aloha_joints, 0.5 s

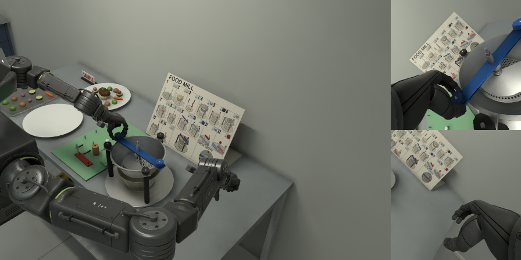R joints 114 78 -123 99 81 -44 20, 533 -419 212, 0 0 -100, 100 9 0, 40, tips 13 13 104, 20 65 105, 5 66 105, -8 34 55, -18 33 50. L joints 87 38 -99 115 47 -69 78, 517 72 177, 0 0 -100, -99 17 0, 27, tips 12 -19 104, 20 -59 105, 5 -59 105, -8 -34 55, -18 -33 50. Torso joints 841. Base. Camera -152 -850 1063, 62 50 -60, 66 -75 5
[1.521, 0.665, -1.731, 2.000, 0.812, -1.206, 1.353, 0.34, 0.012, -0.019, 0.104, 0.020, -0.059, 0.105, 0.005, -0.059, 0.105, -0.008, -0.034, 0.055, -0.018, -0.033, 0.050, 1.985, 1.369, -2.147, 1.732, 1.415, -0.769, 0.350, 0.50, 0.013, 0.013, 0.104, 0.020, 0.065, 0.105, 0.005, 0.066, 0.105, -0.008, 0.034, 0.055, -0.018, 0.033, 0.050, 0.841, 0.000, 0.000, 0.000]

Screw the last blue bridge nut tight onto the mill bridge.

[1.522, 0.665, -1.731, 2.000, 0.813, -1.206, 1.352, 0.11, 0.013, -0.021, 0.105, 0.020, -0.054, 0.105, 0.005, -0.054, 0.105, -0.008, -0.034, 0.055, -0.018, -0.033, 0.049, 1.985, 1.369, -2.147, 1.731, 1.416, -0.768, 0.349, 0.50, 0.013, 0.013, 0.104, 0.020, 0.065, 0.105, 0.005, 0.066, 0.105, -0.008, 0.034, 0.056, -0.018, 0.033, 0.050, 0.841, 0.000, 0.000, 0.000]
